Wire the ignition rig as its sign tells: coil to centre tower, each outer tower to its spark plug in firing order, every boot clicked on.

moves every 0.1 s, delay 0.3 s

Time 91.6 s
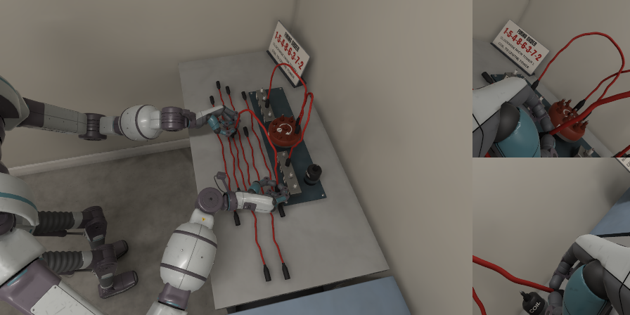C558 R536724364565529570573501431000t522547633i527570635m509556578e438720243 L498730420584534457456494410000t522454633i527430636m509444578e339759441

R523506525501502501500e495529547 Lt503492497i502509496e500502495
R518508516e494521534 Lt503494498i501507497
R512506510 L500500499
R506502505t504512494i502488493
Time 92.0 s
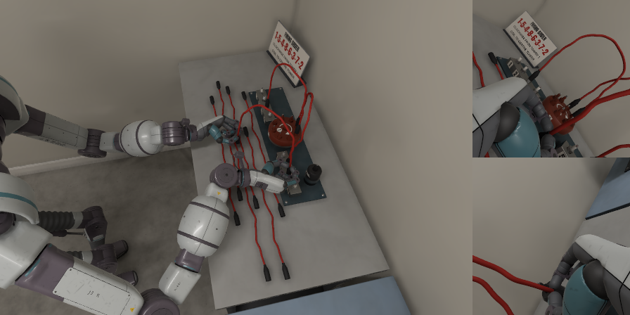C558 R548726380570525567566513426000t522547633i527570635m509556578e439733267 L499730414588524460462487409000t523454633i528430636m509444578e339764430

Rt504511495i502489494
Rt503507497i501493496
Rt503506498i501493497
hold
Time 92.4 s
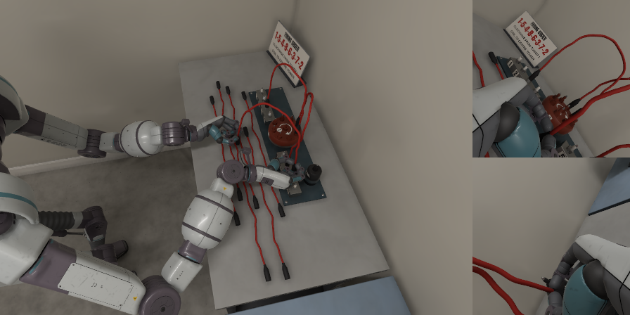C558 R551728382570525567566513426000t522546633i527571635m509556578e439736272 L499730414588524459462487409000t523455633i527429636m509444578e339764430

hold
hold
hold
R501503500499500504500
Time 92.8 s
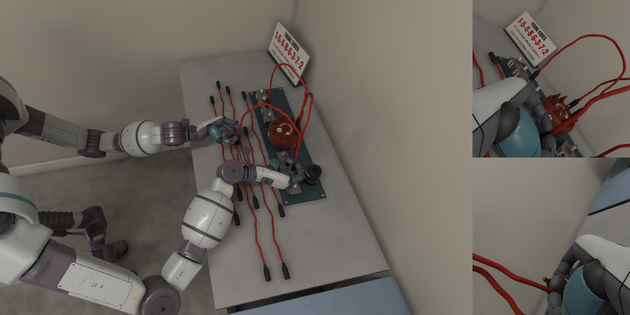C558 R551728382570525567566513426000t522546633i527571636m509556578e439736272 L499730414588524459461487409000t523455633i527429636m509444578e339764430

R502505501498500509500
R502506501t503507497
R500507501499500503500t503509496i502491495
R500508499t503508497i502492496
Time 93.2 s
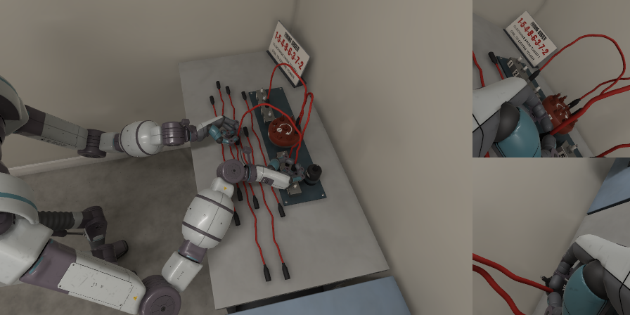C558 R551729382568530567565515426000t522546633i527571636m509556578e440735273 L499730414588524459461487409000t523455633i527429636m509444578e339764430

R500507499t503506497i502493496
Ri501493496
hold
hold
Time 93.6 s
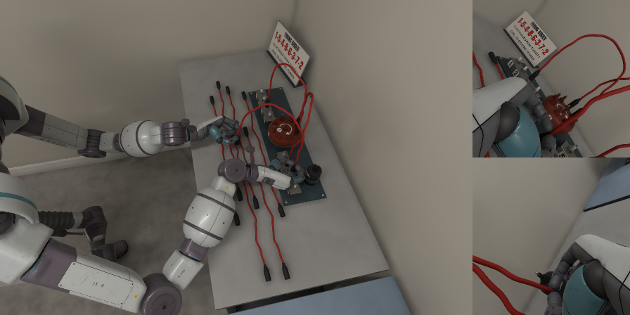C558 R552732383568532566565516426000t522546633i528571636m509556578e440735274 L499730414588524459461487409000t523455633i527429636m509444578e339764430

R500500500
hold
hold
hold
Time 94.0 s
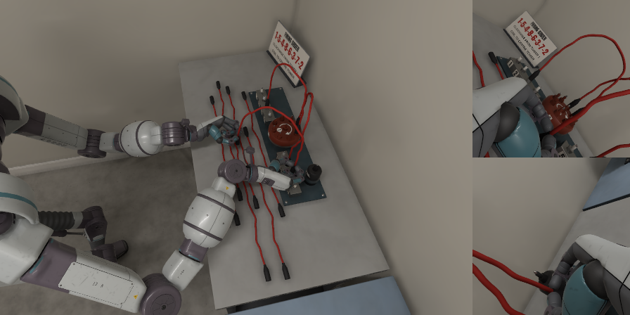C558 R551733383568532566565516426000t523545633i527571636m509556578e439736274 L499730414588524459461487409000t523455633i527429636m509444578e339764430

hold
hold
hold
hold
R499506499t502508497i501492496m500500501e500499498
